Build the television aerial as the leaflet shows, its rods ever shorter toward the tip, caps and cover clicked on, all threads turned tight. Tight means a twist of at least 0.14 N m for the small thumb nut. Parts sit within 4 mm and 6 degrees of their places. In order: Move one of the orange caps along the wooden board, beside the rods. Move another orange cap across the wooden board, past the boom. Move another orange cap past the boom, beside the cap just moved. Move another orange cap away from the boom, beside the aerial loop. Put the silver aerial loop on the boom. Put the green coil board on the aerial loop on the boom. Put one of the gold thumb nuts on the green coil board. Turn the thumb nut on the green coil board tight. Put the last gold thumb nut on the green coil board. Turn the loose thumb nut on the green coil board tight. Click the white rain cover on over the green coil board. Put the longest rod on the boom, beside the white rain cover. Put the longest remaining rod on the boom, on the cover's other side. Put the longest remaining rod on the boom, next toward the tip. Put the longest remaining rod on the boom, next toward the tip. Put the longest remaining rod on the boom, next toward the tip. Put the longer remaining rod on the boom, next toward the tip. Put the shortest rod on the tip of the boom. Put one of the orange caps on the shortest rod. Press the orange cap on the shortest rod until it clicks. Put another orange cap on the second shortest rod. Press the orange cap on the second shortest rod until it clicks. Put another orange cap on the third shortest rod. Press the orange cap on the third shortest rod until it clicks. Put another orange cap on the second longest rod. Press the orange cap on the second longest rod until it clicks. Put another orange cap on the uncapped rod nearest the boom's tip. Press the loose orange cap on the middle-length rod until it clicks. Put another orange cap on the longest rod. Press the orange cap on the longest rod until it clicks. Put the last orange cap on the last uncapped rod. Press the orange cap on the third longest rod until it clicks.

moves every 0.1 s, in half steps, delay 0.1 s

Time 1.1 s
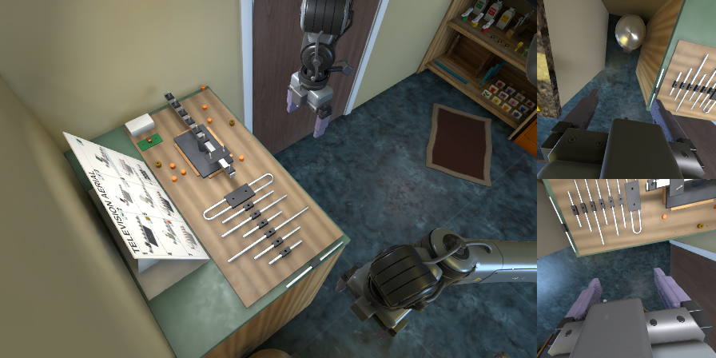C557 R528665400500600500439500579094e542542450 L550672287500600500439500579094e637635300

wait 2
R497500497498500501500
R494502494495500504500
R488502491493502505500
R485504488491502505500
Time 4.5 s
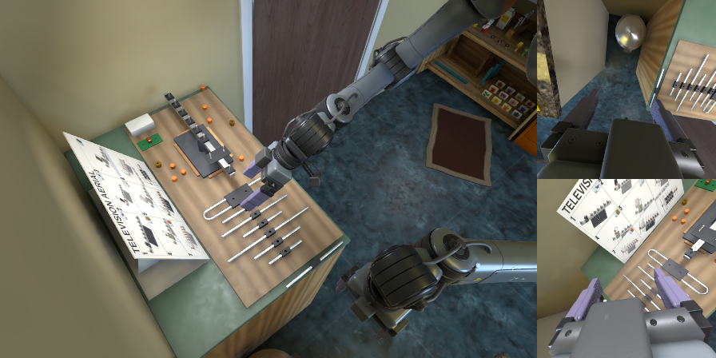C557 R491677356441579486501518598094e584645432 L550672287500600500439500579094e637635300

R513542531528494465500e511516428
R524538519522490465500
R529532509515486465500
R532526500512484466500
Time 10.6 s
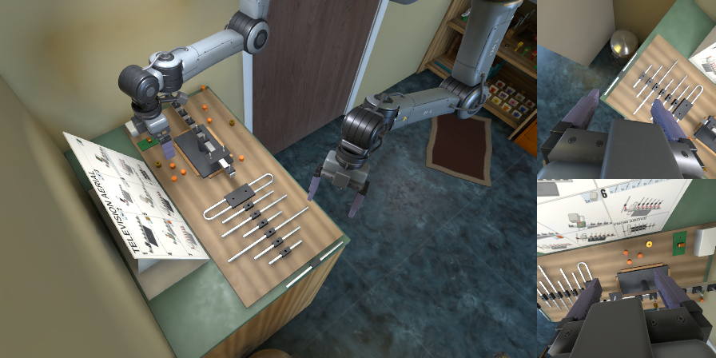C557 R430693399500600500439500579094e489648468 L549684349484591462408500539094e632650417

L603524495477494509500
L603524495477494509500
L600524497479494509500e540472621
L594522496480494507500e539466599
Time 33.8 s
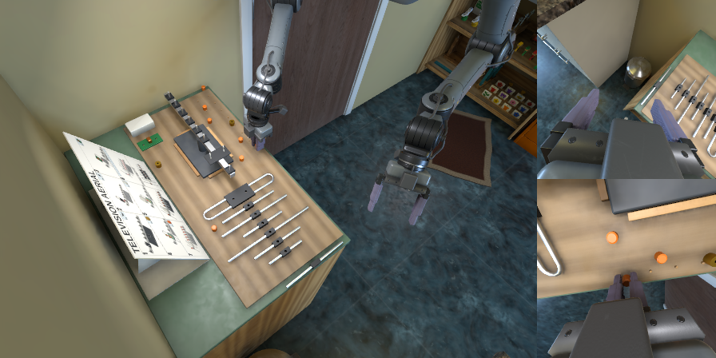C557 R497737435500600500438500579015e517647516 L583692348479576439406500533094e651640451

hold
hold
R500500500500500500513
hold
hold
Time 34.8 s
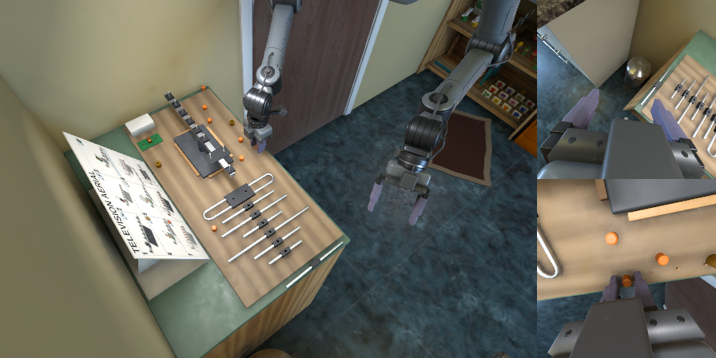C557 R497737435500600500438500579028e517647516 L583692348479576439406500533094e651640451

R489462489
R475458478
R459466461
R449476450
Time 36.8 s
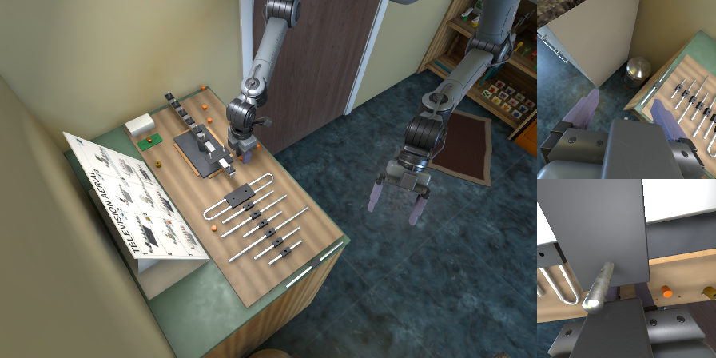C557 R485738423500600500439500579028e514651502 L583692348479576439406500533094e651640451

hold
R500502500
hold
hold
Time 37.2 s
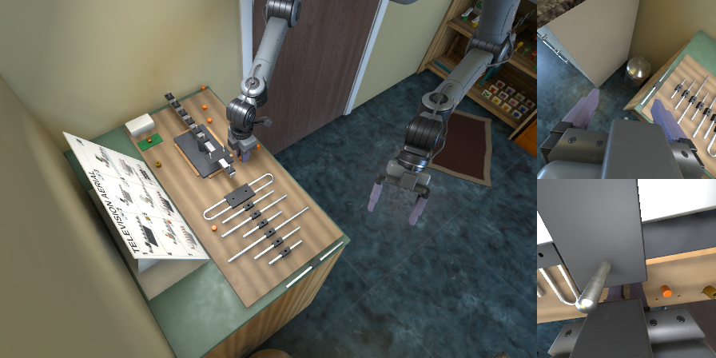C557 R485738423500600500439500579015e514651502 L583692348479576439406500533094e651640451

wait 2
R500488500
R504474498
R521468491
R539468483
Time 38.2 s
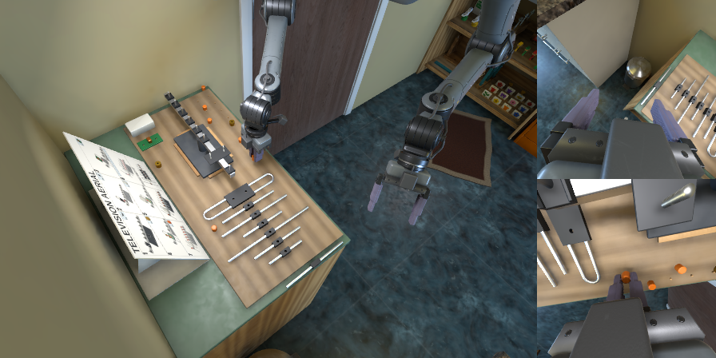C557 R501730416500600500439500579015e510652502 L583692348479576439406500533094e651640451

R584508466
R574516469
R549522479
R523524491
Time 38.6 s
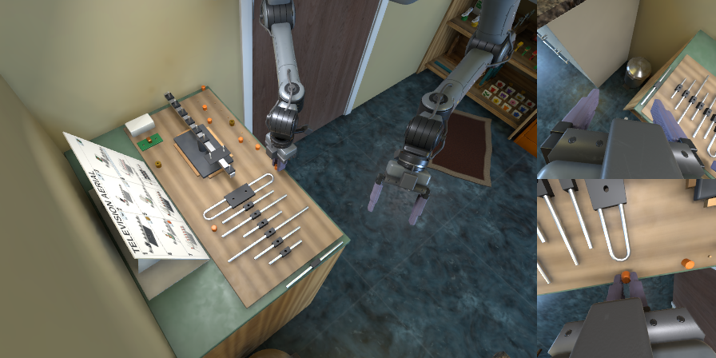C557 R518732409500600500439500579015e512652494 L583692348479576439406500533094e651640451

R506514498
R500504500
hold
hold
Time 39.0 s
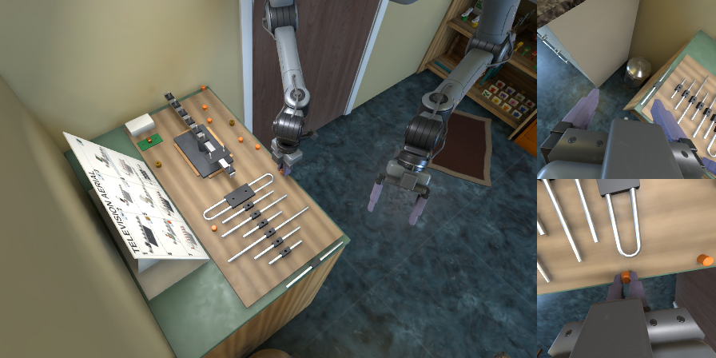C557 R520735409500600500439500579015e513652493 L583692348479576439406500533094e651640451

R500508500
R500514500
R500514500
R500512500
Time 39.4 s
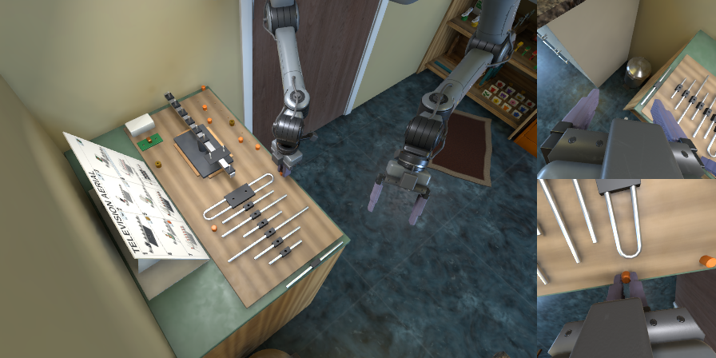C557 R520737409500600500439500579015e514652493 L583692348479576439406500533094e651640451

hold
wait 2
R498500500500500500513
hold
hold
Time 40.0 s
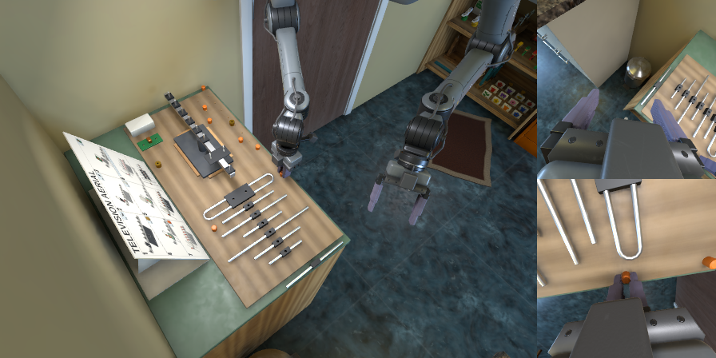C557 R520738409500600500439500579015e514652492 L583692348479576439406500533094e651640451

hold
hold
hold
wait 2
R502484500
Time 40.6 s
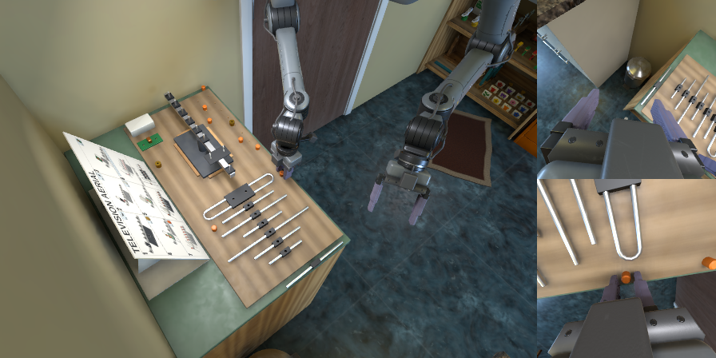C557 R520738409500600500439500579028e514652492 L583692348479576439406500533094e651640451

R500464500
R494438498
R485420491500500500532
R462424473
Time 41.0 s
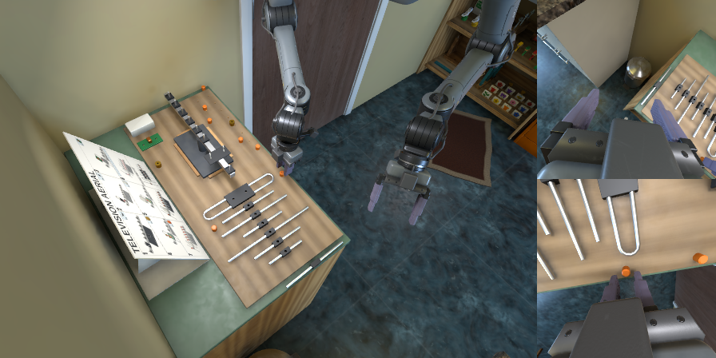C557 R519728408500600500439500579028e509652495 L583692348479577439406500533094e651640451

R439438460
R425448449
R421456447
R419460446
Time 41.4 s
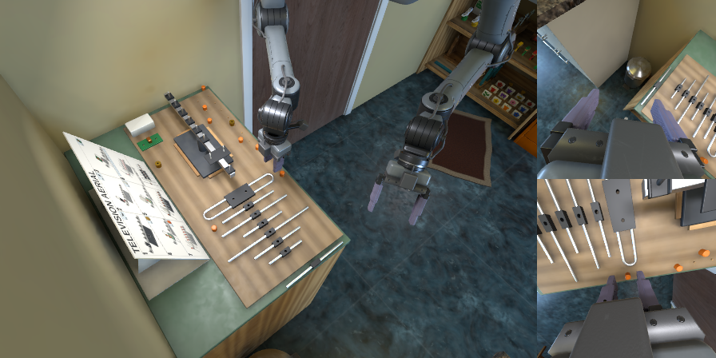C557 R505714399500600500439500579050e505653487 L583692348479576439406500533094e651640451

R419460446
R419460446
R421464447
R427476453500500502500
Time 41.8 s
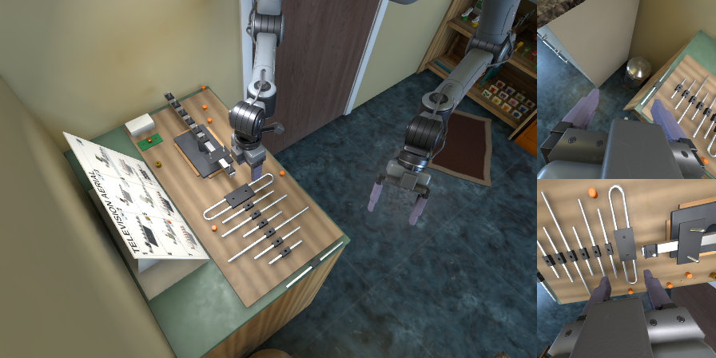C557 R487705387500600500439500579060e501651474 L583692348479576439406500533094e651640451

R441494460
R464532476
R481568489
R494590498
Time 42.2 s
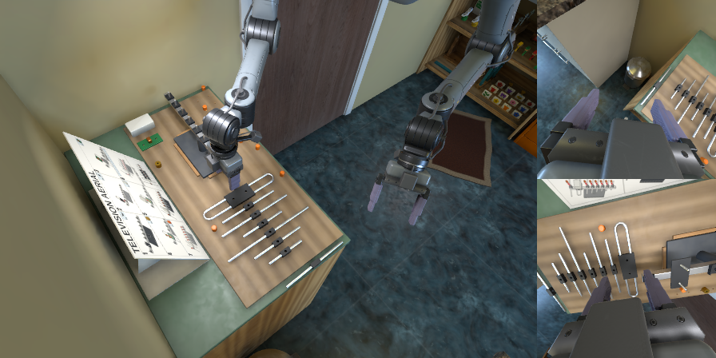C557 R476708380500600500439500579060e500650466 L583692348479576439406500533094e651640451

R498592498
R500570500
R502544500
R502522500
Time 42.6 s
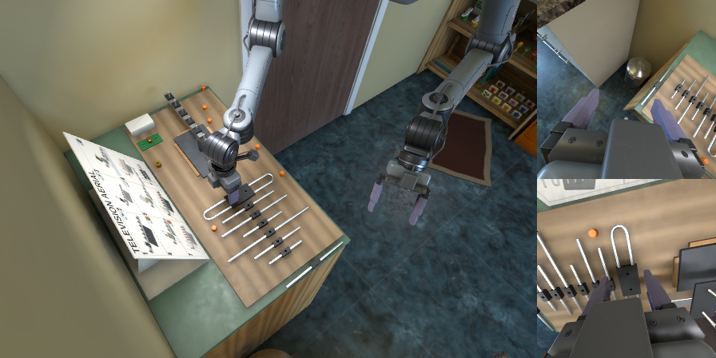C557 R476725379500600500439500579060e502649462 L583692348479576439406500533094e651640451

R500506500
hold
hold
R500514500
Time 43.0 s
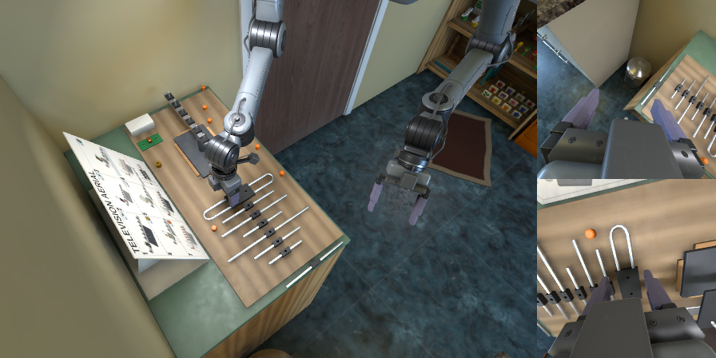C557 R476727379500600500439500579060e502649462 L583692348479576439406500533094e651640451

R500528500
R500536500
R500540500
R500538500
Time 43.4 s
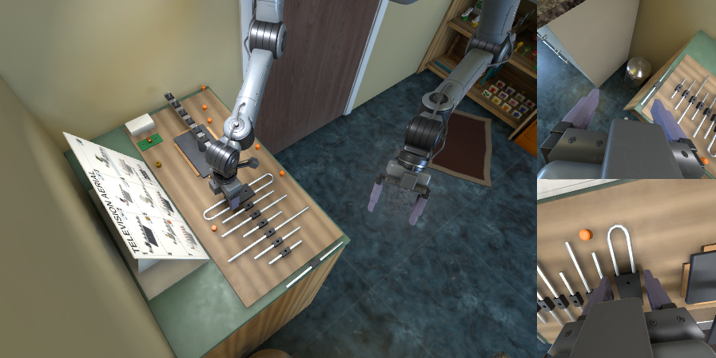C557 R476735379500600500439500579060e502648459 L583692348479576439406500533094e651640451

R500528500
R500514498
hold
R500500500
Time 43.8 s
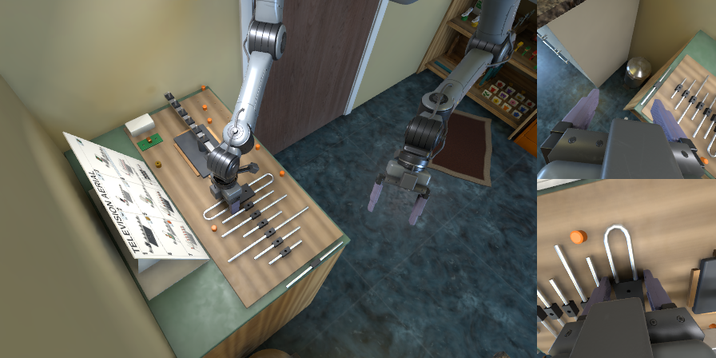C557 R476739379500600500439500579060e502647457 L583692348479576439406500533094e651640451

R500500502500500500460
R500502500500500500460
R500502500500500500460
hold
R500500500500500500460
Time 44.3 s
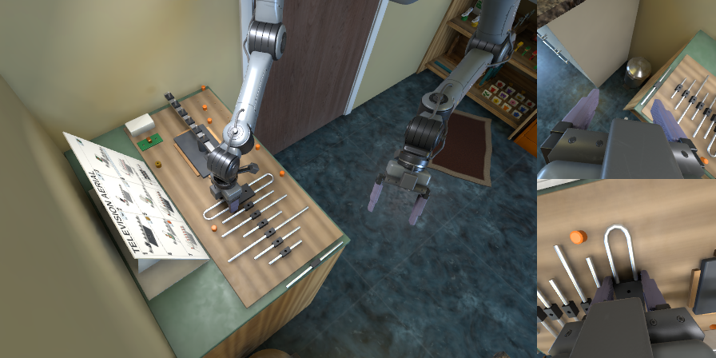C557 R476739379500600500439500579049e502647457 L583692348479576439406500533094e651640451

R500500500500500500490
R500500500500500500490
R500500500500500500490
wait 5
R500486500
R500468500
R500442500
R500420500
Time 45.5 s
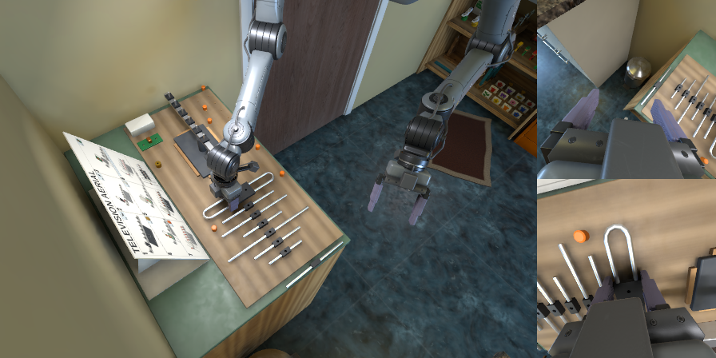C557 R476734379500600500439500579049e503648461 L583692348479577439406500533094e651640451

R500408500
R498404500
R496406504
R491412509
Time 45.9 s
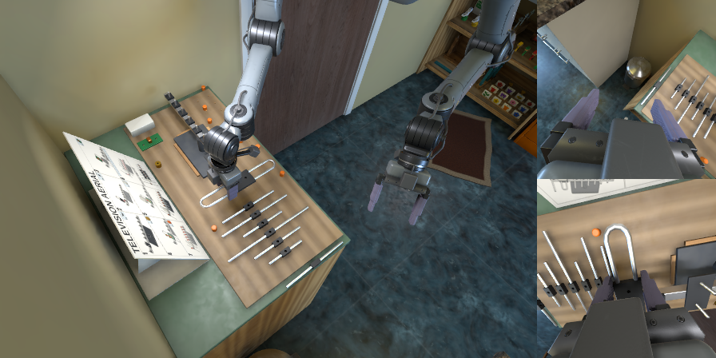C557 R476714380499600500439500579049e500650466 L583692348479576439406500533094e651640451

R478434529
R463460548
R449482567
R445496572
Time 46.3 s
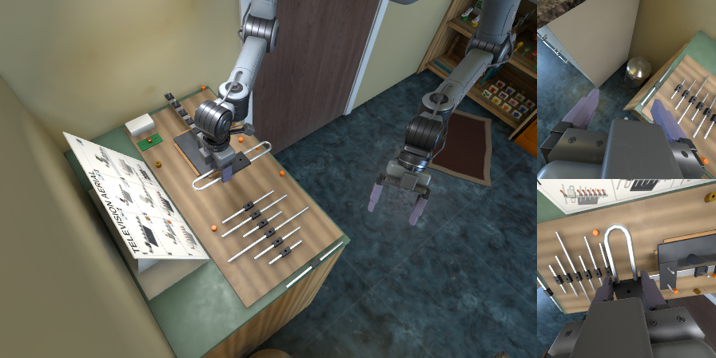C557 R471701385500600500439500579049e497651471 L583692348479576439406500533094e651640451

R445508570
R454516561
R471524538
R487526515
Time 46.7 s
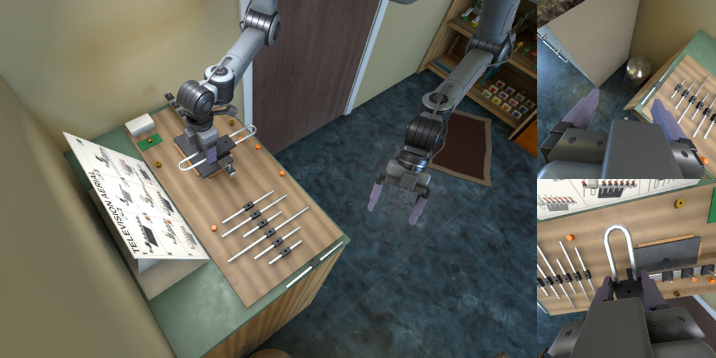C557 R459703402500600500439500579049e499652482 L583692348479577439406500533094e651640451

R496516502
hold
hold
R500506500
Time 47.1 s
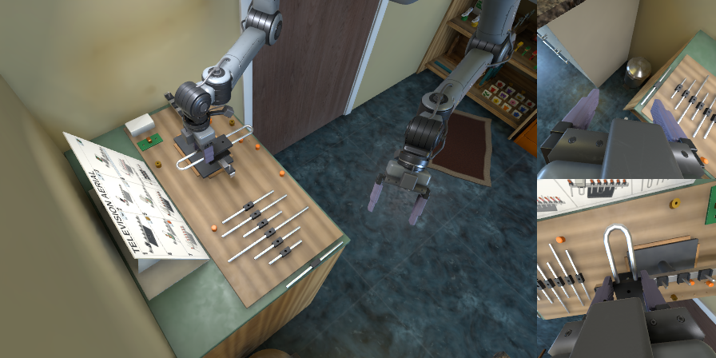C557 R458706403500600500439500579049e500652482 L583692348479576439406500533094e651640451

R500512500498500500500
R502516500
R502516500
R500522498
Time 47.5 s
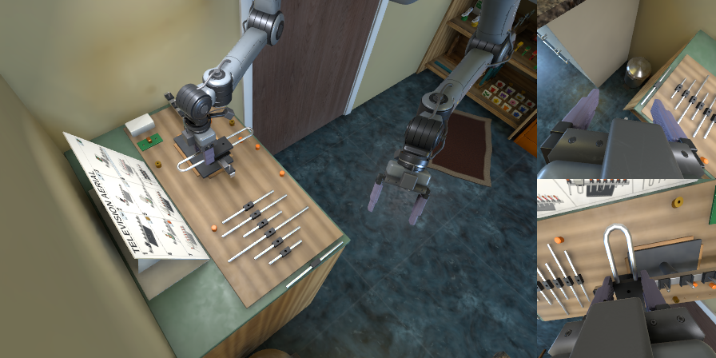C557 R458709403500600499439500579049e501652482 L583692348479576439406500533094e651640451

R498528500
R500524500
R500516500
R500508500
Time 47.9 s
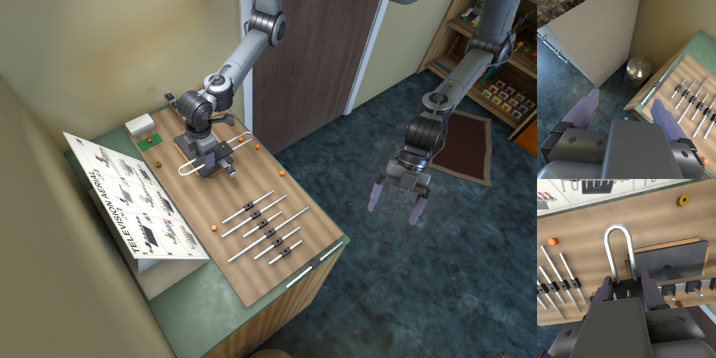C557 R458715403500600499439500579049e502652481 L583692348479576439406500533094e651640451

hold
hold
R500502500500500500510
R500500500500500500509
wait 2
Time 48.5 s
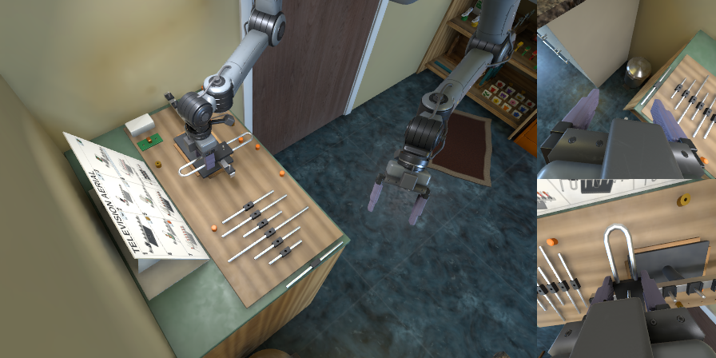C557 R458715403499600499439500579050e502652481 L583692348479576439406500533094e651640451

hold
hold
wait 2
R500486500
R500470500
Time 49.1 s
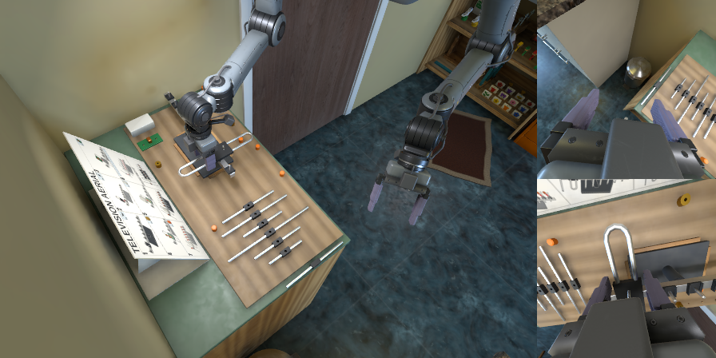C557 R458713403500600499439500579058e502652481 L583692348479576439406500533094e651640451

R496460504
R487458509500500500473
R464476522
R441500536
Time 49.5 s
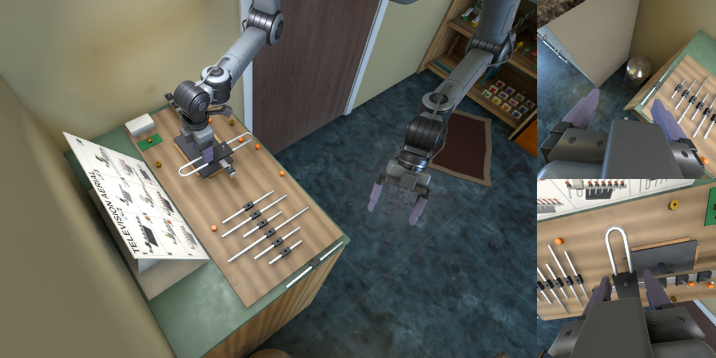C557 R454706405499600499439500579058e500652483 L583692348479576439406500533094e651640451

R429518545
R425528549
R420532551
R420534553
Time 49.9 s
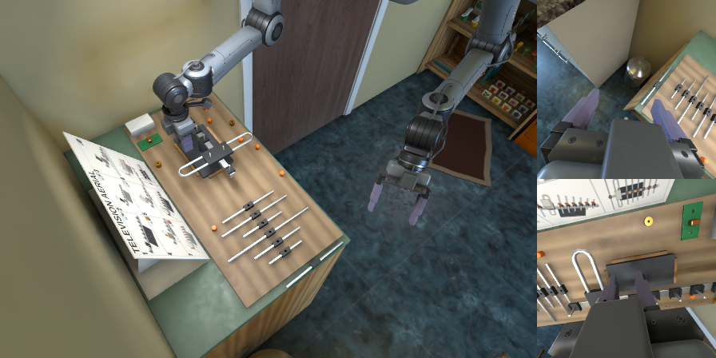C557 R440710414500600499439501579031e500652482 L583692348479576439406500533094e651640451

R420534551
R421534549502500500500
R420534551
R420532551
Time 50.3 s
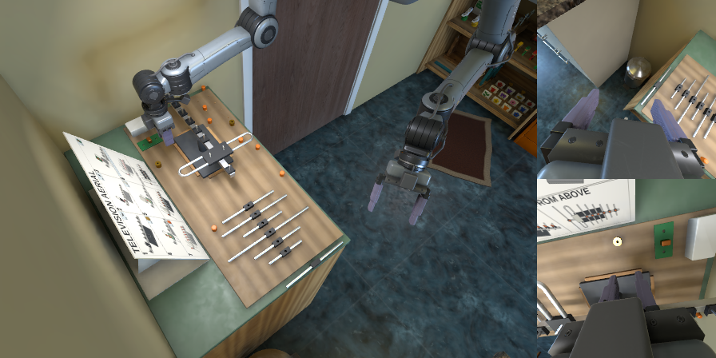C557 R420719427500600500439500579031e493651478 L583692348479576439406500533094e651640451

R424532551
R429528545
R448520535
R467512520
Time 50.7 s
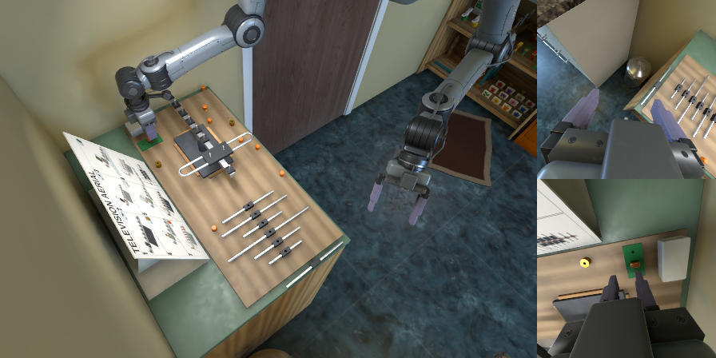C557 R405725436500600500439500579031e484649476 L583692348479576439406500533094e651640451

R485508509
hold
hold
hold
hold
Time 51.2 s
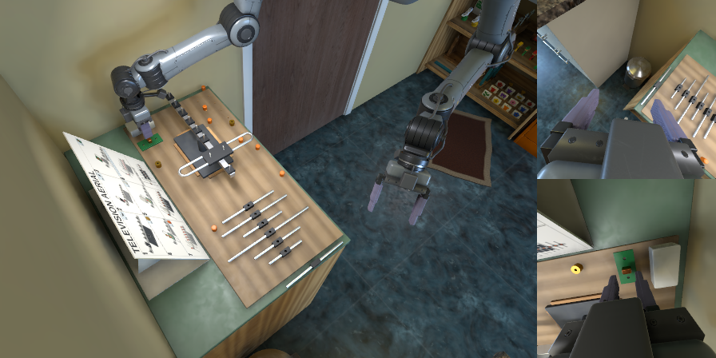C557 R403726438500600500439500579031e482649476 L583692348479576439406500533094e651640451

R502514500
R502528500
R500536500
R500538500
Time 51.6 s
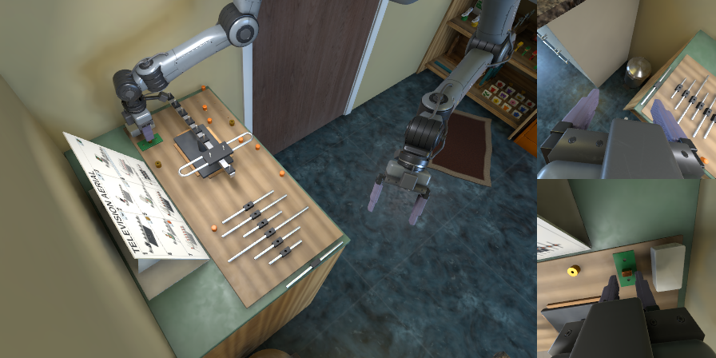C557 R403731438500600500439500579031e481648475 L583692348479576439406500533094e651640451

R500534500
R500528500
R500516500
hold
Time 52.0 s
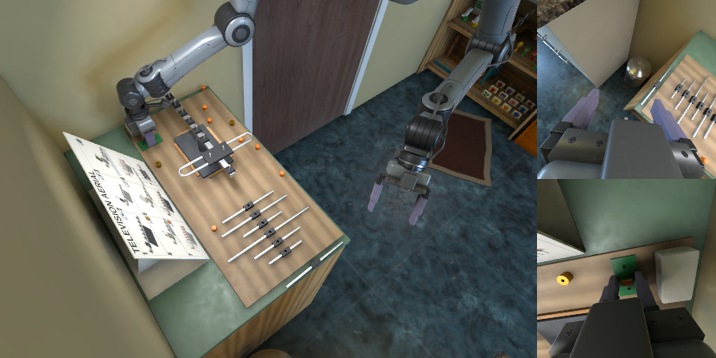C557 R404737438500600500439500579031e479647474 L583692348479576439406500533094e651640451

hold
R500500500500500500469
hold
R498500500
R498500500
hold
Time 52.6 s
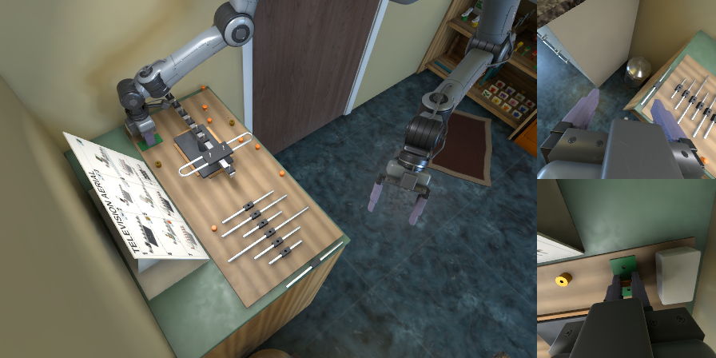C557 R403738438500600500439500579019e479647474 L583692348479576439406500533094e651640451

hold
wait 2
R500484500
R502464500
R514438495
